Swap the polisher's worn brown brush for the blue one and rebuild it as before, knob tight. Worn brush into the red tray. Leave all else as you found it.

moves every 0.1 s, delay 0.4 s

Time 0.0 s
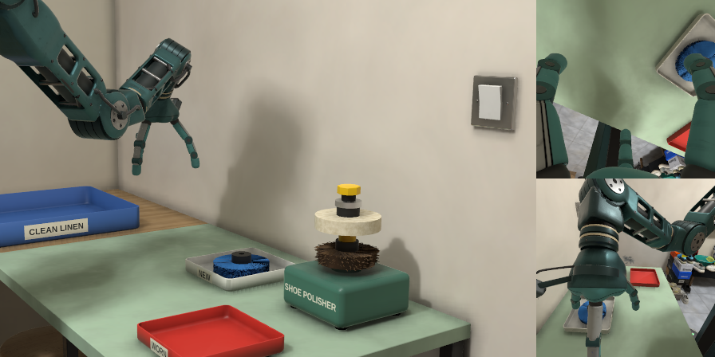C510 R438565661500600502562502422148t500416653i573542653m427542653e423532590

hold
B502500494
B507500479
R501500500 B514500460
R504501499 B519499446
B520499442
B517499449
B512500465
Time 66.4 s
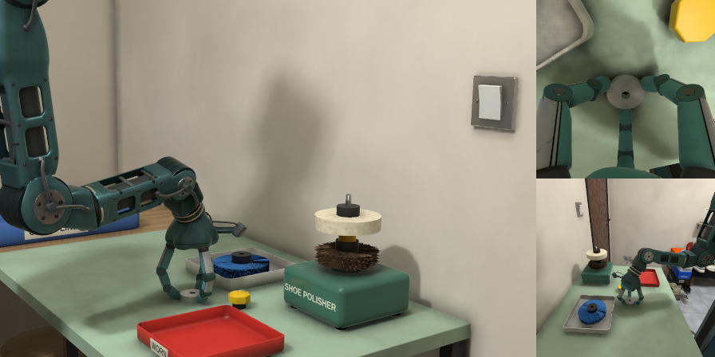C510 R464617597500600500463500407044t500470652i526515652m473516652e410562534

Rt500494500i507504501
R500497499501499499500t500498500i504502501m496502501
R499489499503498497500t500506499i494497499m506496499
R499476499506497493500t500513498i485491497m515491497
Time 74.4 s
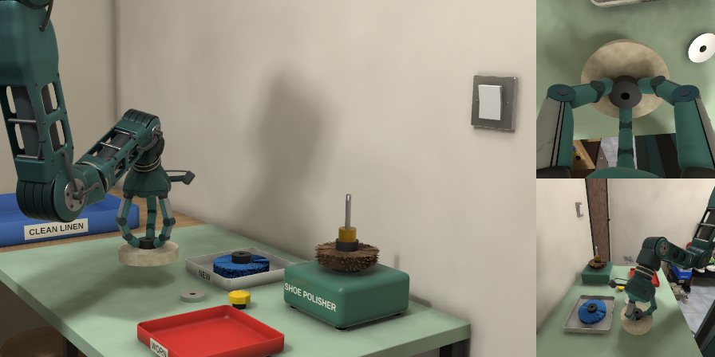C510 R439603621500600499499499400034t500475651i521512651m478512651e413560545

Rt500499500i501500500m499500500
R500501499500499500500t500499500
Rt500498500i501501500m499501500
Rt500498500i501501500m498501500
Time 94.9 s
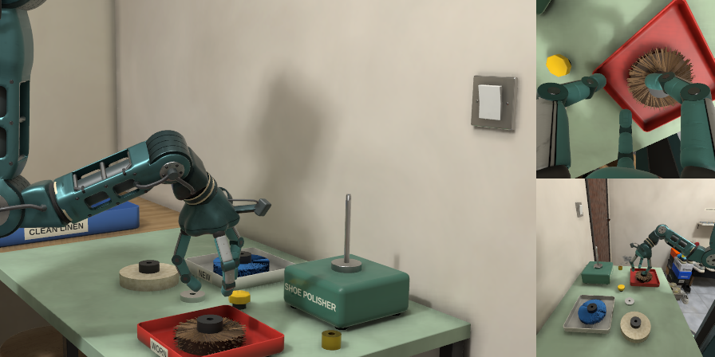C510 R480597557518598511447519417057t500463653i531518653m468519653e396561528

R506499545508492485500
R506500544507493486500
R505500545502494494500
R505499547495496505500
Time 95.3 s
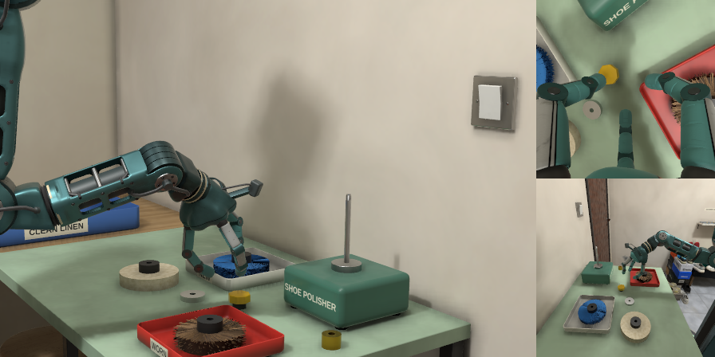C510 R483595577536590526463539416057t500463653i531518653m468519653e394561525

R505499548491497513500
R505500548489498515500
R504502547488499515500
R502502546488499515500
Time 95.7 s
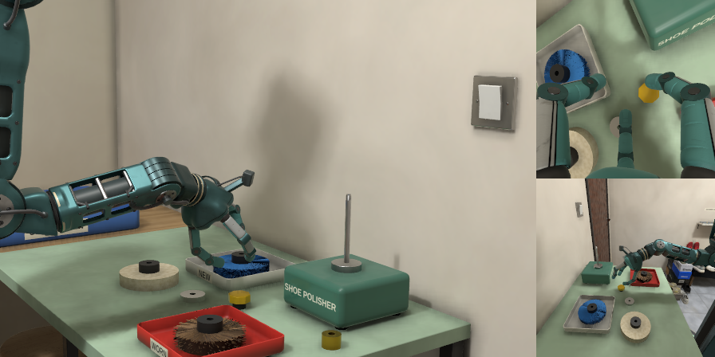C510 R485595596545583534477548415057t500463653i531518653m468519653e402562527

R500503543489498515500
R500503541489498515500
R501505537489498514500
R501506532491499512500
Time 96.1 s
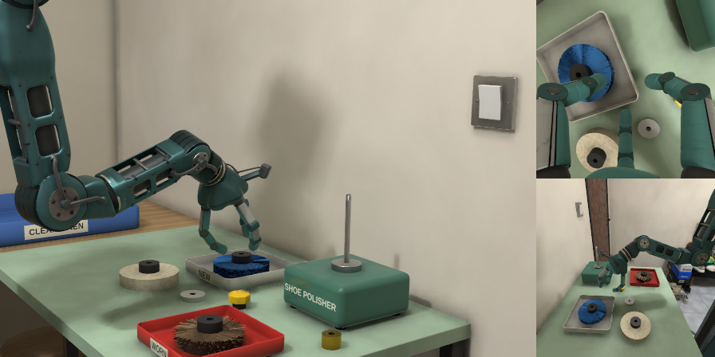C510 R486596616526595520471527408057t500463653i531518653m468519653e422559545

R500510524494499508500
R500513516497499504500
R499511509
hold
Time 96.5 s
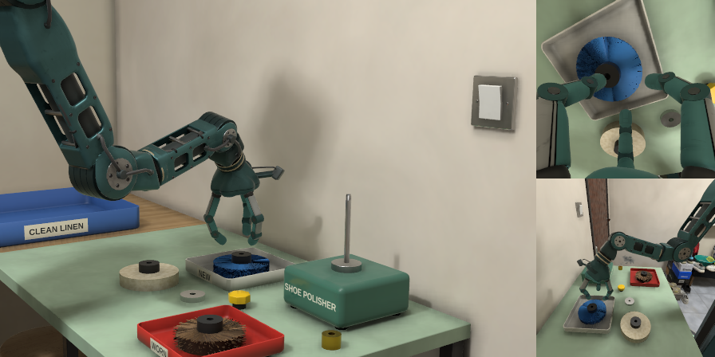C510 R485598632505600504470505405057t500463653i531518653m468519653e435549565

hold
R501501499t500501500i499500500m501500500
R502507498t500503499i497498499m503498499
R503514496t500508498i491495497m509495497
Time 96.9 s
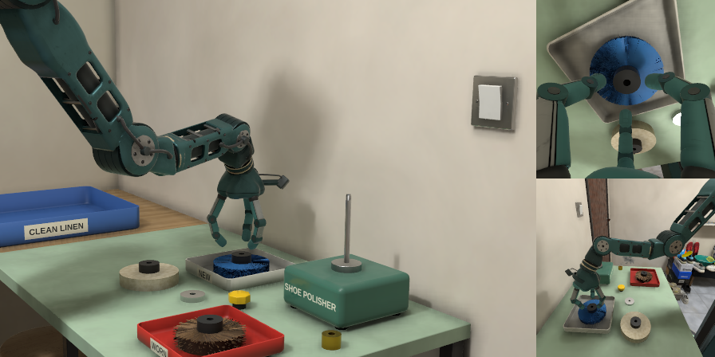C510 R485602638500600499471499404057t500463653i531518653m468519653e438545570

R502517497t500505500i496498500m504498500
R501516499t500504501i497498501m506496501
R500509500t500503501i498499502m502499502
Rt500505500i497498500m503498500
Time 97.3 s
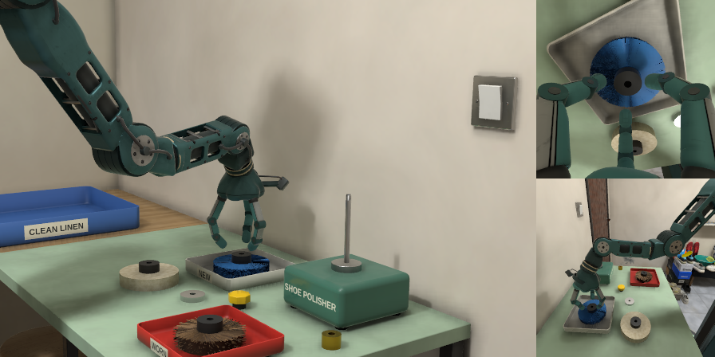C510 R485604637500600500471500404053t500465652i530517652m469518652e438545569

Rt500502499m502499499
Rt500512496i486492494m515491494
Rt500519492i476486488m524486488
R500500500t500523489i472484483m529483483
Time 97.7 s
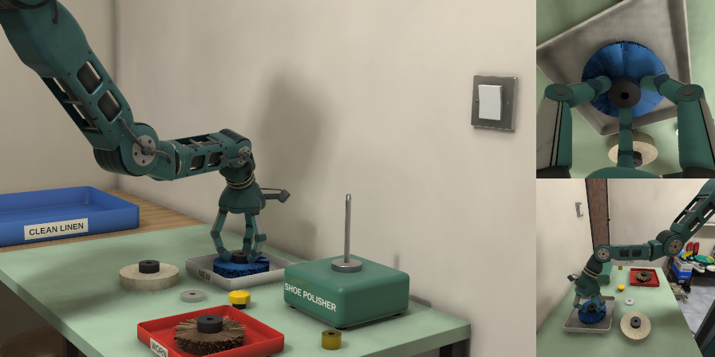C510 R486609637500600500471500404041t500471653i525514653m475514653e439545569

R500498500t500520491i475485486m526485485
R500490500t500518492i477487488m524486487
R500479500t500517493i479488489m523487488
R500464500t500516493i480488489m522487488
R500452499m522487489
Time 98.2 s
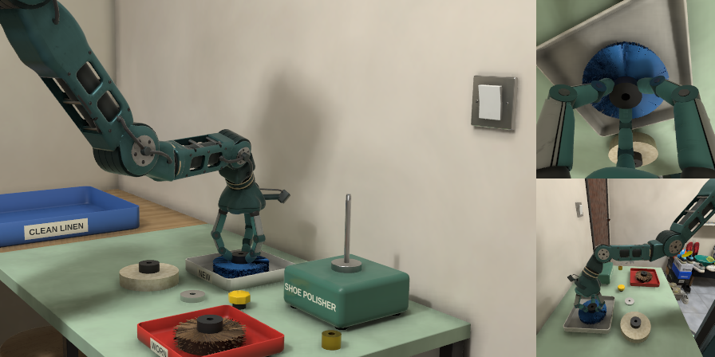C510 R485609637500600500471500404033t500476651i521512651m478513652e439545569

R502445497t500515493i481489490m521488489
R506444494
R511446489t500515494m521488490
R516448483
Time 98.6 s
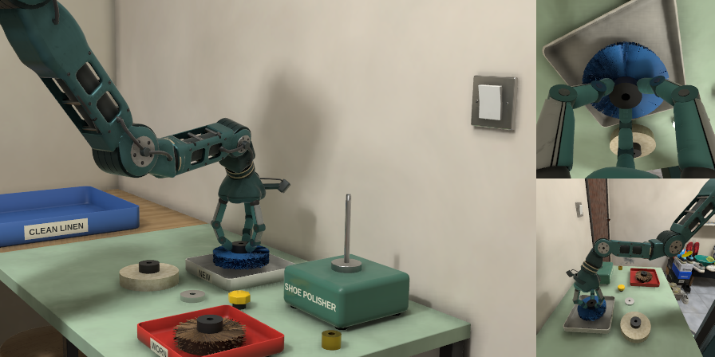C510 R485598637500600500471500404034t500475652i521512652m478513652e438545569

R522454475500504500500
R528460470500508500500
R532468465500510501500
R534475462499510501500t500514494i482490491m520488490
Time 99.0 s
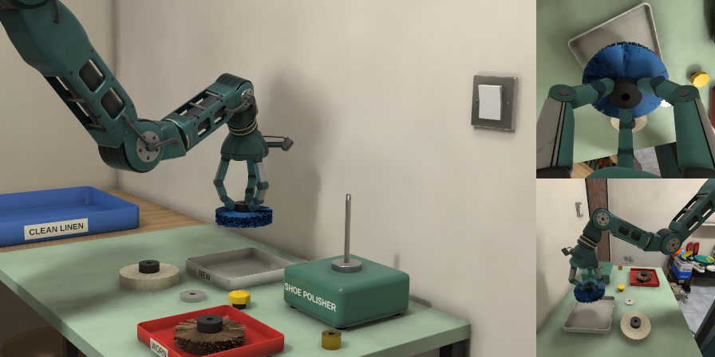C510 R488576634500600500471500404034t500475652i521512652m477513652e443542571

R536481460499509500500
R537484459499509500500m519488490
R537485459500509500500
R537486458500509500500
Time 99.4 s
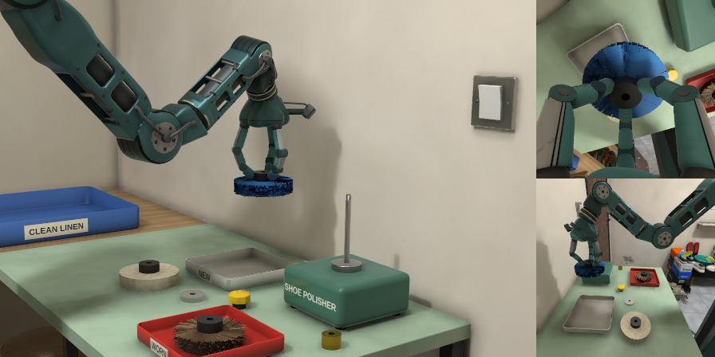C510 R500560621500600501461500408034t500475652i521512652m477513652e452538568

R537486459500509500500
R537487459500508500500
R535492461500508499500
R531499465499508499500
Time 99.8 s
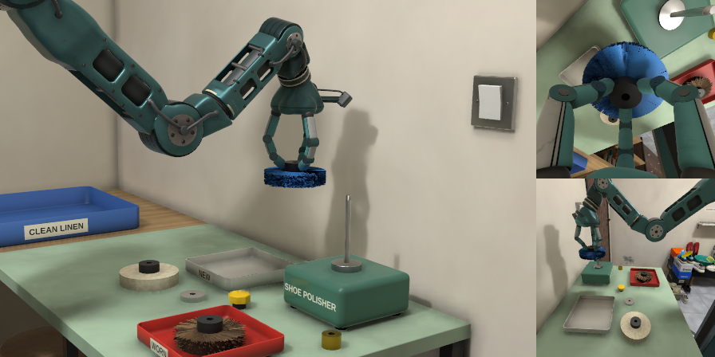C510 R516554604500600500449500414034t500475652i521512652m477513652e462533561

R520508478
R509514490500502500500
R501512498
hold
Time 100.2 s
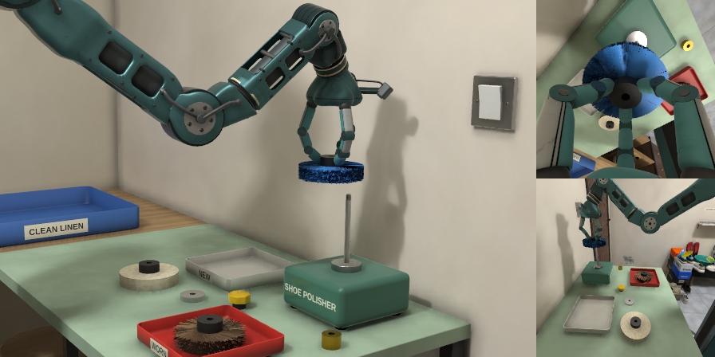C510 R532550588500600500439500421034t500475652i521512652m477513652e470528553

hold
R500499500
hold
R501501500
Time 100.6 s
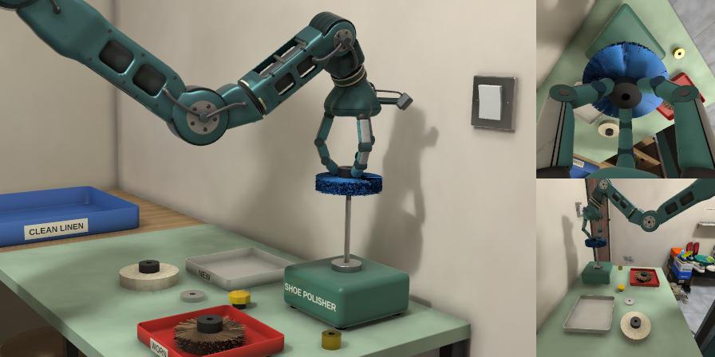C510 R536554584499600500436500423034t500475652i521512652m477513652e470529551

R501503500
R500505500i482490491m520487490
R500505500
R500504500i482490491m519487490
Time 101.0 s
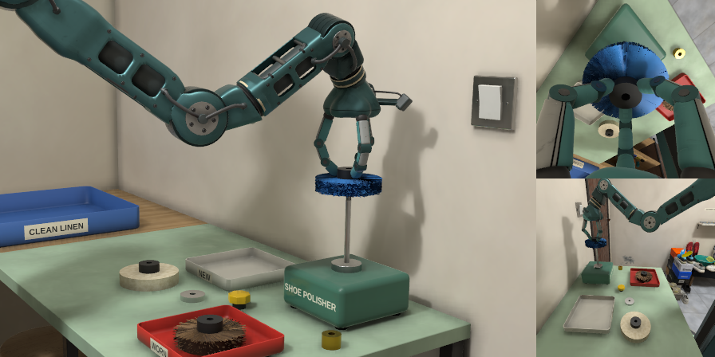C510 R536554584500600500436500423034t500475652i521512652m477513652e470529551

R500504500
hold
hold
Ri482490491m519487490
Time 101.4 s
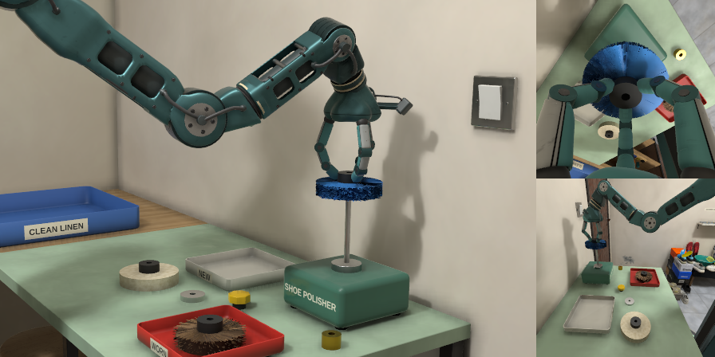C510 R536556584500600500436500423034t500475652i521512652m477513652e470530551

Ri482490491m519487490
R499501500i482490491m519487490
R500507500i482490491m519487490
R500514500i482490491m519487490
R500522500i482490491m519487490
R500527500i482490491m519487490
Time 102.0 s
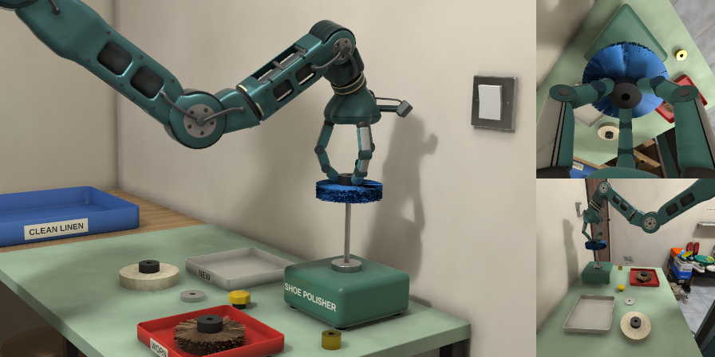C510 R536557584500600500436500423034t500475652i521512652m477513652e469530551

R500530500i482490491m519487490
R499530500i482490491m519487490
R500529500i482490491m519487490
R500529499i482491491m519487490
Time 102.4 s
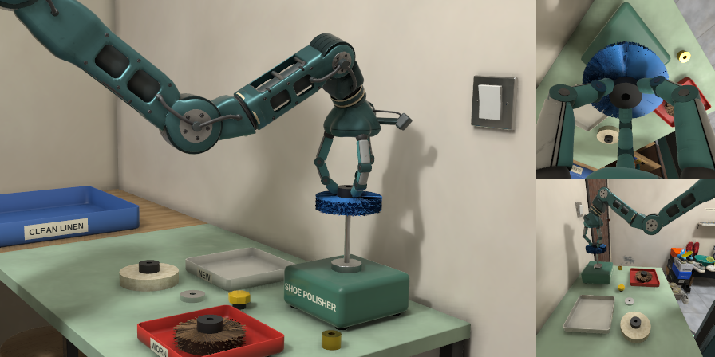C510 R536566584500600500436500423034t500475652i521512652m477513652e467533550

R500527499m519487490
R499525500m519487490
R500520500m519487489
R500513500t500511496i486493494m515490493
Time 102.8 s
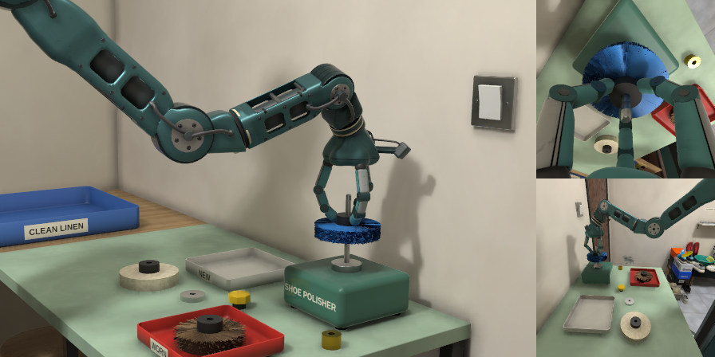C510 R536578584500600500436500423034t500475652i521512652m477513652e464536549

R500506500t500504499i495497498m505496498
R500502500500499499500t500499500i501500500m499500500
Rt500499500m499501500
Rt500498500i501501500m499501500
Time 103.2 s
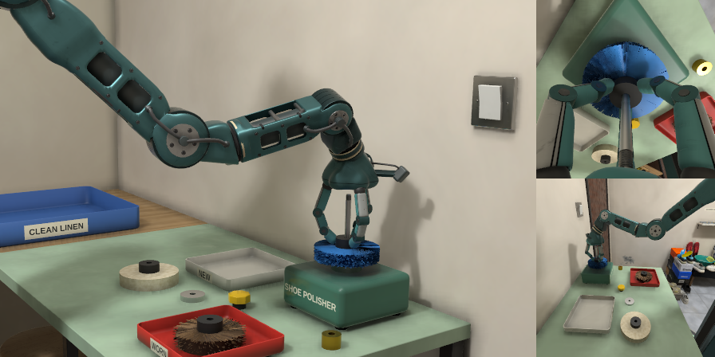C510 R536587584500600500436500423034t500475652i522512652m477513652e463537549

Rt500498500i502501500m498501500
Rt500494500i505503500m495503500
Rt500492500i508504500m493504500
Rt500493500
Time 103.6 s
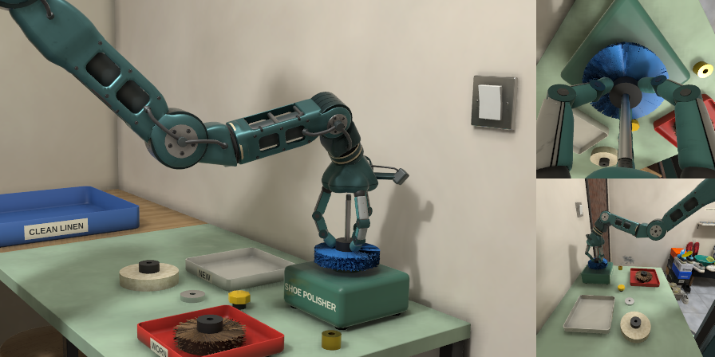C510 R536587584501600500437500422038t500473652i523513652m475514652e462538549

hold
R500499500t500498500
R500492500
R500484500
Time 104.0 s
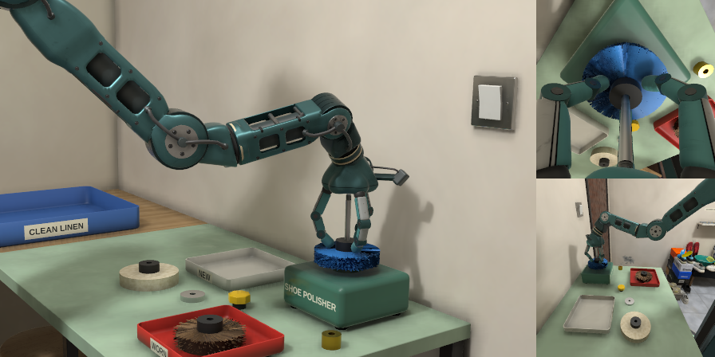C510 R536588584500600500437500422053t500465652i530517652m469518652e462538549

R500474500
R500466500
R500462500
R500462500
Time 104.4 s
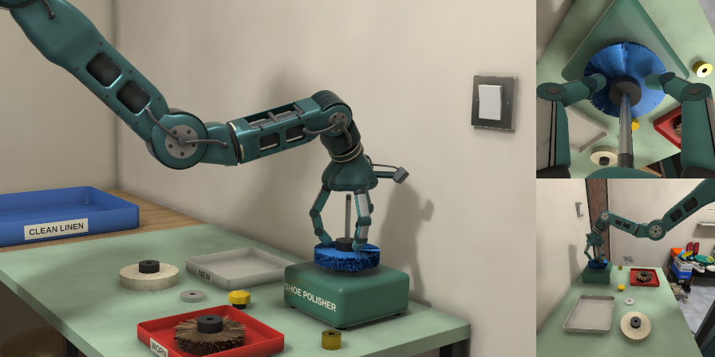C510 R536585584500600500437500422057t500463652i531518652m468518652e463538549

R500462500
R500462500t500501500i499500500m501499500
R498467494500501499500t500504500i497498500m504498500
R496474487501502497500
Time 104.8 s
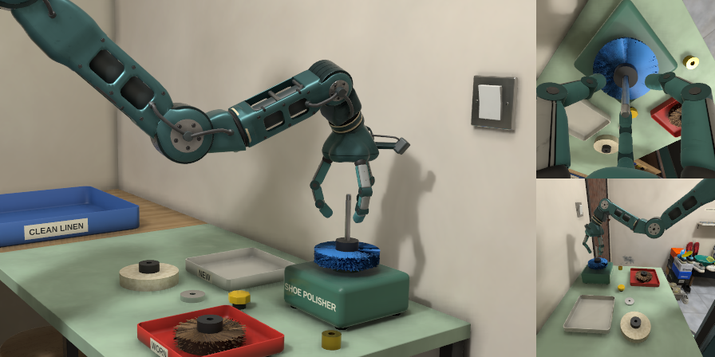C510 R536570584501600500437501422057t500463652i531518652m468518652e465535550

R493487474502504492500t500501500i498499500m502499500
R489501463502507488500t500509497i488493496m512493496
R487511455503508485500t500501500i500500501m501500500
R486513454503508484500t500508498i491495497m509495497
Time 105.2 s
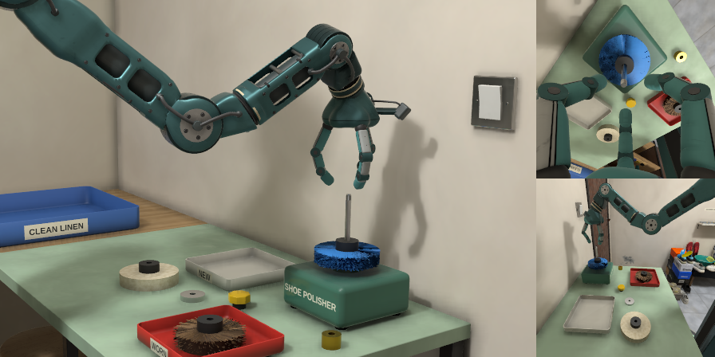C510 R535556581503600501436502423051t500466652i529517652m471517652e468532550

R487516457503508485500t500497502i504503502m496503502
R488519460503509485500
R490524464503509485500
R491528468503508485500
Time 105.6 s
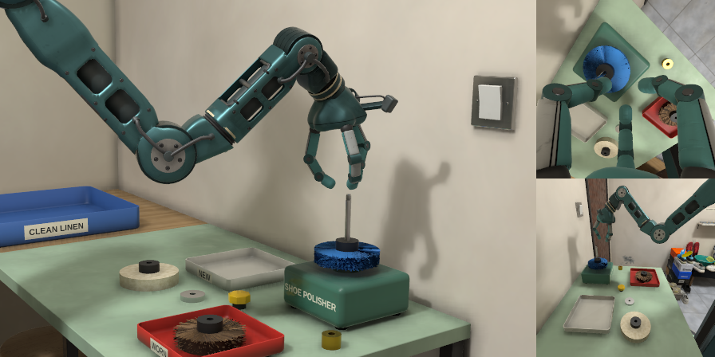C510 R531558564523597504431520431040t500471651i524514651m476514651e454546539

R492532474501506493500
R494534479500504503500
R498537484499502512500
R500540488499500517500
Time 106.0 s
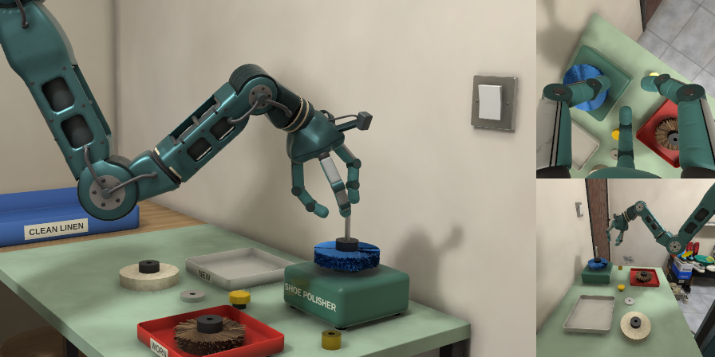C510 R528567549544590505429539441046t500469653i527516652m473515652e434557532

R501543492499500518500
R501546496499500518500
R500547498498500517500
R501544500498500516500
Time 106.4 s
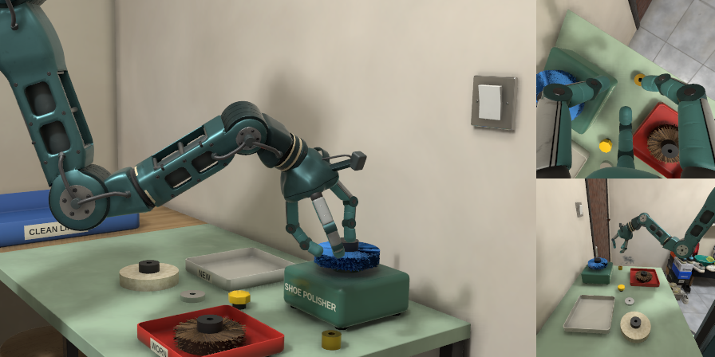C510 R526583542533594503423529443046t500469653i527516652m473516652e432558530

R501536500499500513500
R501525500500500509500
R500514500500500504500
hold
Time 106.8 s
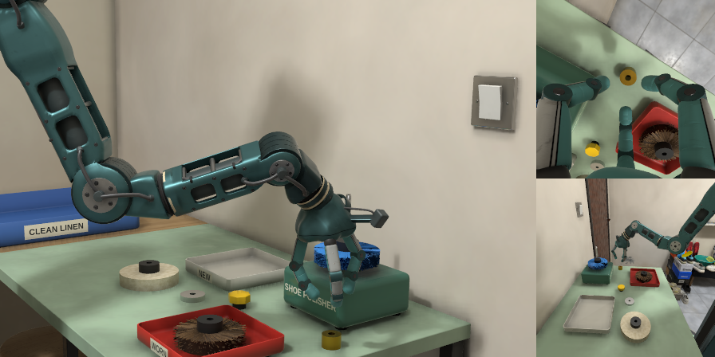C510 R526602540508600500418507443046t500469653i527516652m473516652e441554530

hold
hold
hold
R501507500t500502500i499499500m501499500
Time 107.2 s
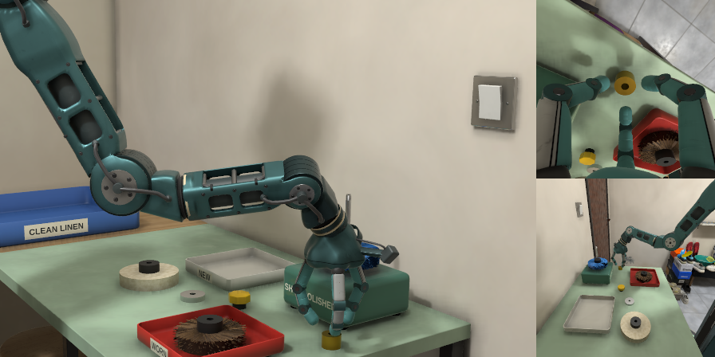C510 R526609540500600500418500443046t500469653i527516652m473516652e445552530

R501514500t500506498i493496498m507496498
R500517501t500503500i498499500m502499500
R500515501t500505500i495497500m505497500
R500509500i498499501
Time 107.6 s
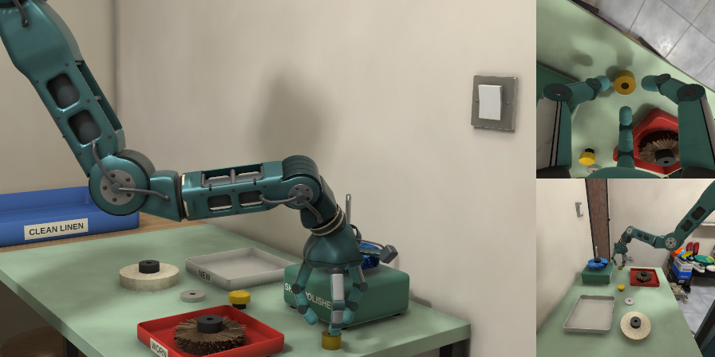C510 R526610540500600500418500443046t500469653i527516652m473516652e445552530

R500503500500499500500t500504500i497498500
Rt500505500i496498500m504498500
Ri496498500m504498500
Rt500501499i498499499m502499499
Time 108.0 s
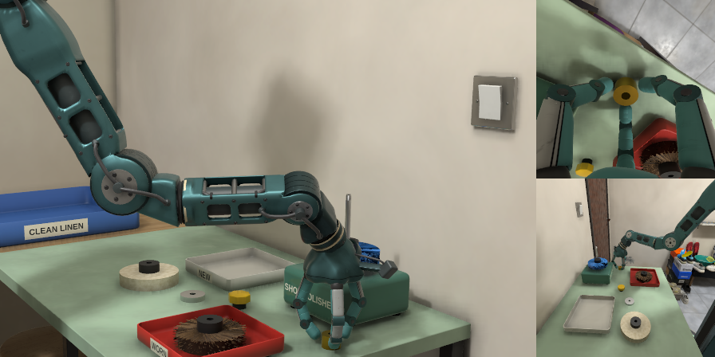C510 R526616541500600500418500443034t500475652i522513652m478513652e446552530

Rt500510495i488493493m513493493
R500499500t500518491i478487487m522487487
R500491500t500521489i474485483m526485483
R500481500t500519491i477486486m523486486
R500468500t500517492i479488488m521488488
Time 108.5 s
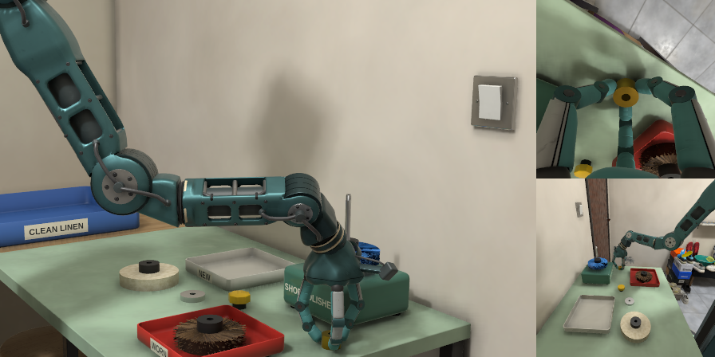C510 R526616541500600500419500442028t500478652i519511652m481511652e446552530

R500458500
R501450500t500519490i475486485m524486485
R501448501t500522488i473484482m527484482
R501447503t500524486i470482479m530483479
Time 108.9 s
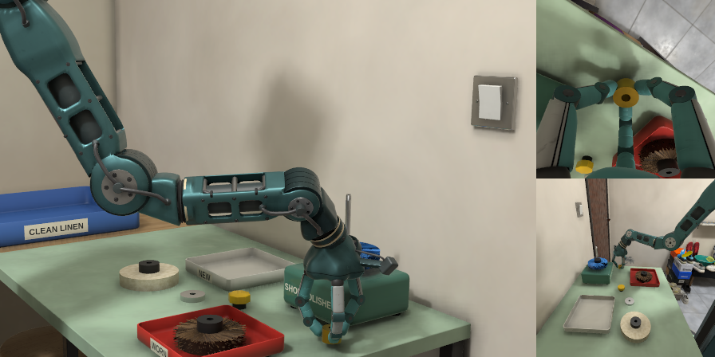C510 R526611541500600500419500442024t500480651i518510651m482510651e445552530

R502447507
R503449513t500524487
R505452519500498501500
R507456527500495501500
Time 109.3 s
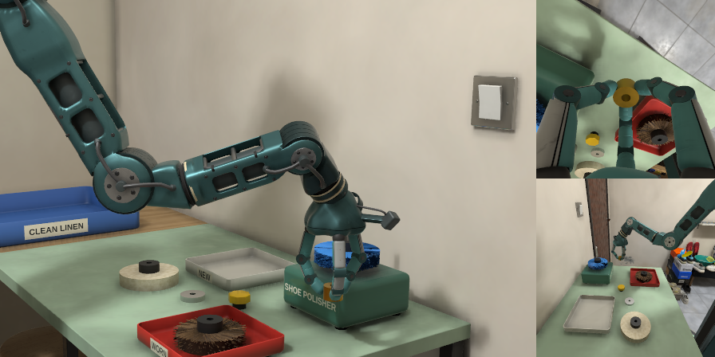C510 R526591541501600500418500442024t500480651i518510651m483510651e448551530

R509461534500492500500
R510470541500491500500
R511477546500491500500
R512482549500491500500
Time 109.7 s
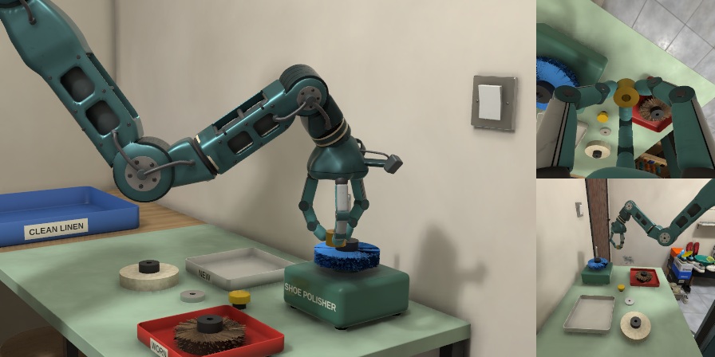C510 R527570547500600500420500441024t500480651i518511651m483510651e457545534

R512486549500491500500
R511493546500492500500
R509500539501493500500
R506509525501495500500
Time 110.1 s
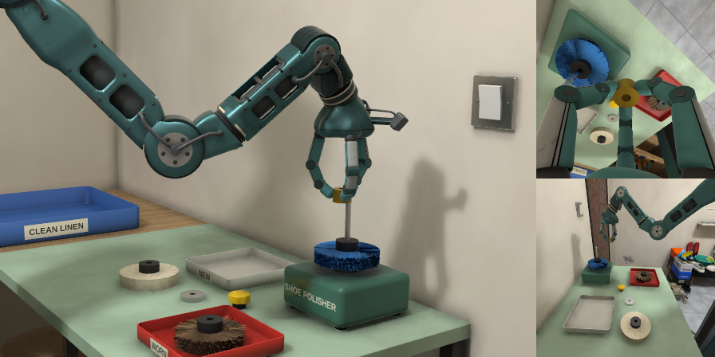C510 R531558564500600500428500431024t500480651i518511651m483510651e466536543

R503513510
R500510502
hold
R500500500
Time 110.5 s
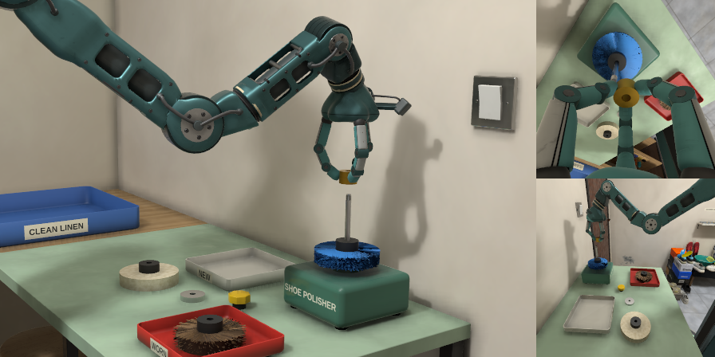C510 R535556583499600500436499423024t500480651i518511651m483510651e469530551

R500500500500500499500
hold
hold
hold
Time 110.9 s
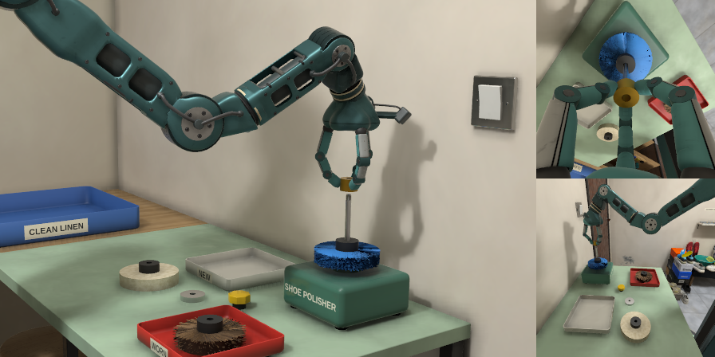C510 R535560584499600500437500423024t500480651i518511651m483510651e468531551

R500501500
R500503500
R500505500
R500505500
R499505500
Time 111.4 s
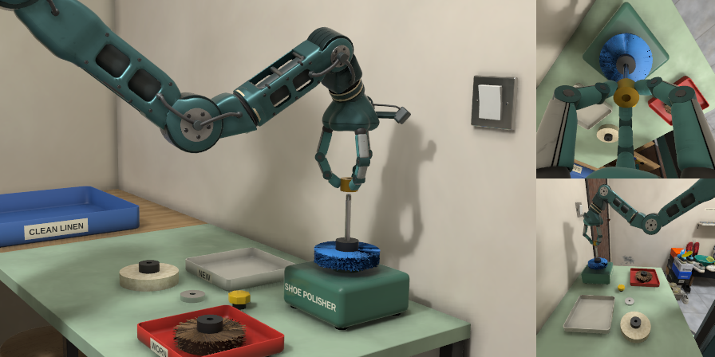C510 R535560584500600500437500423024t500480651i518511651m483510651e468531551

R499505500
hold
hold
hold
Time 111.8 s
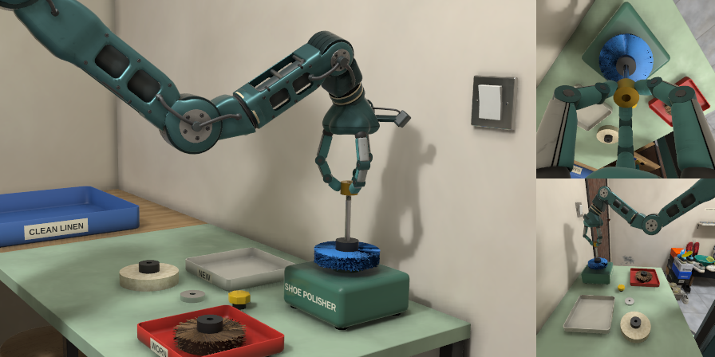C510 R536562584500600500437500423024t500480651i518511651m483510651e467532551

R500508500
R500517500
R500525499
R500528500
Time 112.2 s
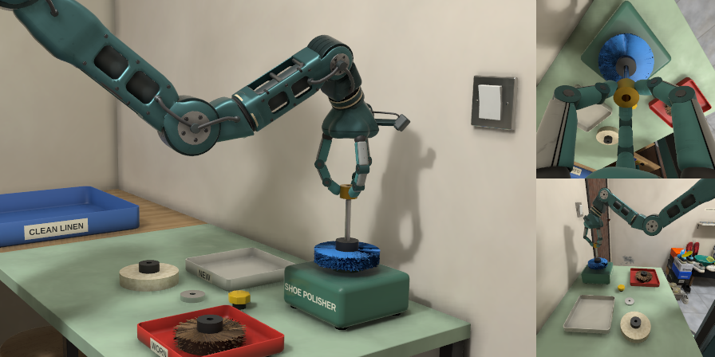C510 R535563584500600500437500423024t500480651i518511651m483510651e467533551

R500531500
R500529500
R500522500
R499515499t500518491i476486485m523487486
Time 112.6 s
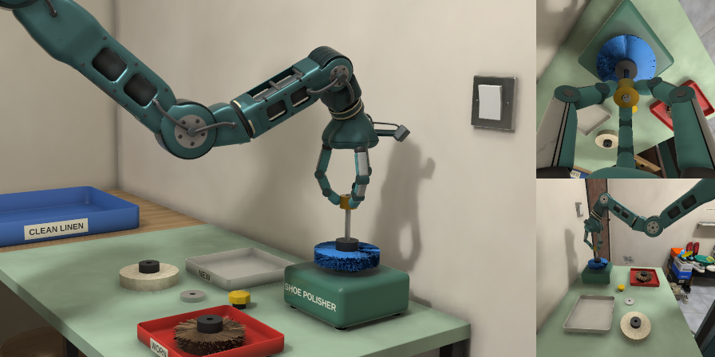C510 R536571584500600500437500423024t500480651i518511651m483510651e465535550

R500507500t500506497i491495496m509495496
Rt500499500i501500500m499500500
R500501500500499500500t500499500
Rt500499500i501501500m499501500
